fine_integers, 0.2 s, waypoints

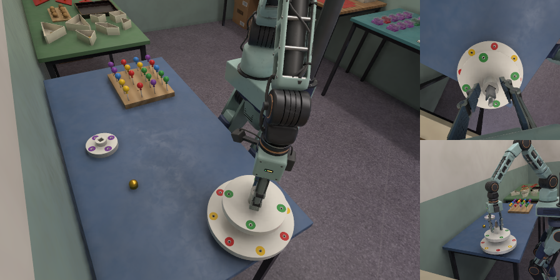R 318 395 143, 0 0 -100, -71 -70 0, 55. Base. Camera 648 637 701, -40 -59 -70, -86 51 7
31754,39488,14342,28985,-12068,-28,5459,0,0,0

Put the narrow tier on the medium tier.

31721,39452,14422,29061,-11992,28,5731,-46,-7,-1
